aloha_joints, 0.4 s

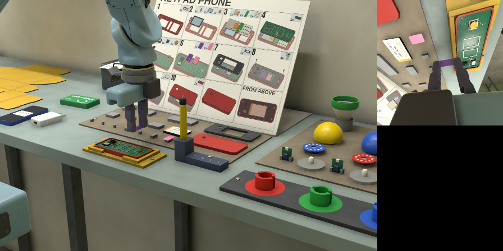R joints 38 35 31 121 -43 38 97, 476 -109 45, 0 0 -100, -100 0 0, 25. Torso joints 525. Base. Camera -332 -830 421, 76 56 -34, 59 -81 -2
[0.667, 0.619, 0.537, 2.106, -0.756, 0.660, 1.698, 0.34, 0.525, 0.000, 0.000, 0.000]

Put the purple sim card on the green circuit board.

[0.691, 0.573, 0.515, 2.266, -0.787, 0.514, 1.791, 0.34, 0.524, 0.000, 0.000, 0.000]
